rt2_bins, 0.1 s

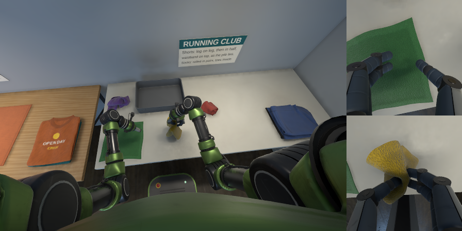R 466 -67 958, 0 3 -100, 0 -100 -3, 5, tips 0 -11 143, 12 11 144, -12 10 144. L 490 221 898, 26 0 -97, -42 -90 -11, 42, tips 0 30 145, 12 -29 147, -12 -29 146. Base. Camera 98 -7 1740, 48 -5 -87, -11 -99 0

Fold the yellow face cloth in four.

0 127 121 131 133 128 128 255 128 128 128 128 128 128 128 128 128 128 128 128 128 128 128 170 128 128 128 128 128 128 128 128 128 128 128 128
